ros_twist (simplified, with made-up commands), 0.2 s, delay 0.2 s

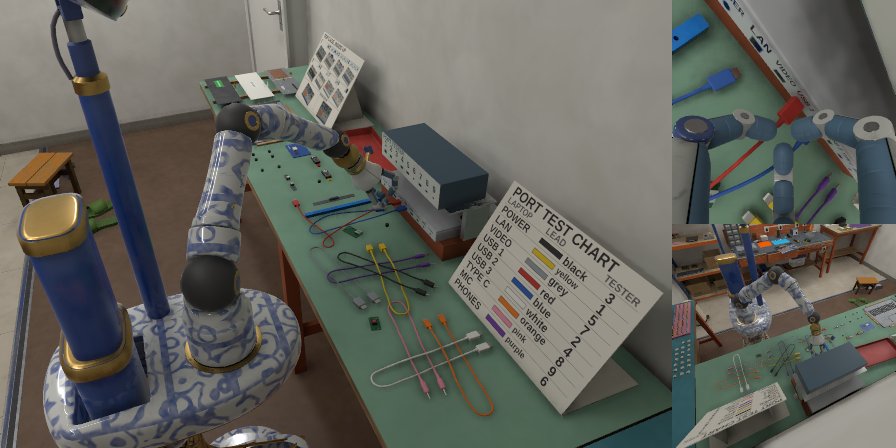R 602 361 883, 60 -2 -80, 32 -91 26, 16, tips 0 -16 133, 13 8 132, -15 8 133. Base. Camera 28 -839 1722, 27 77 -57, 94 -35 -3

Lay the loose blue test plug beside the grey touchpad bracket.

twist: {linear: {x: -0.008, y: -0.001, z: 0.024}, angular: {x: 0.00, y: 0.00, z: 0.00}}
gripper: {position: 0.016}
thumb: {thumb_x: 0.000, thumb_y: 0.000, thumb_z: 0.000}
index: {index_x: 0.000, index_y: 0.000, index_z: 0.000}
middle: {middle_x: 0.000, middle_y: 0.000, middle_z: 0.000}
cmd_vel: {linear: {x: 0.000, y: 0.000}, angular: {z: 0.00}}
